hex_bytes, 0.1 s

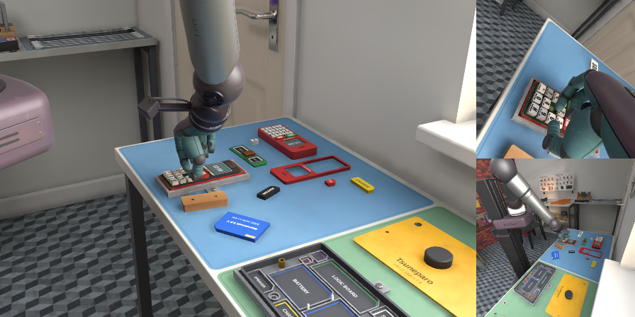R -87 426 861, 0 100 0, -39 -1 92, 7, tips 17 31 106, 18 62 108, 6 44 72, -10 41 62, -21 38 57. Base. Camera 450, 0 41 91, 100 0 0

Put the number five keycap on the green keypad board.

7AB8407A27FF80581DEF2800800800800800800800800800801800810800800800800800800
